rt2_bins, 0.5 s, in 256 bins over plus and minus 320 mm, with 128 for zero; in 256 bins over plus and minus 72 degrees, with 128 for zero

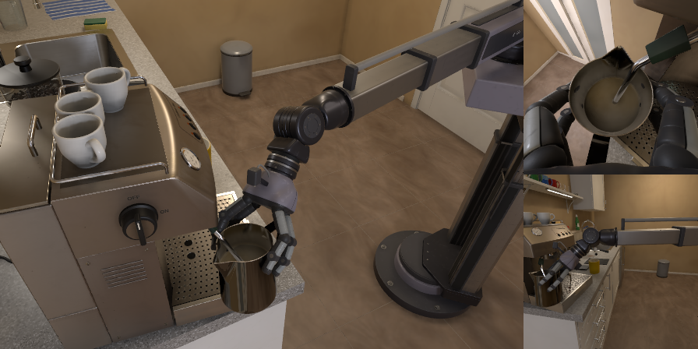R 551 973 155, 12 77 -62, 97 -24 -11, 88, tips 19 -52 147, 18 52 148, -18 54 147, -18 -53 147. Camera 397 1386 708, 23 -73 -65, -95 -32 2

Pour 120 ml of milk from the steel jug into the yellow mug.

0 125 130 132 134 155 118 108 128 128 128 128 128 128 128 128 128 128 128 128
